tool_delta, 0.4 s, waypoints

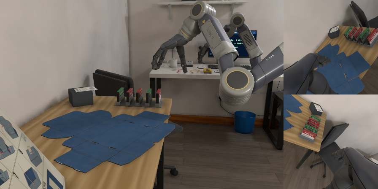R 358 214 1374, 0 100 0, -88 0 47, 96, tips 15 -12 123, 21 106 124, 4 106 125, -13 107 122, -28 104 102. L 112 184 1021, -4 100 1, 86 4 -50, 96, tips 15 12 123, 21 -106 124, 4 -106 125, -13 -107 122, -28 -104 102. Base. Camera 1238, 0 27 96, 100 1 0

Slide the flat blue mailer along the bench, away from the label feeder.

R500500501500500500500 L513485544488494504500
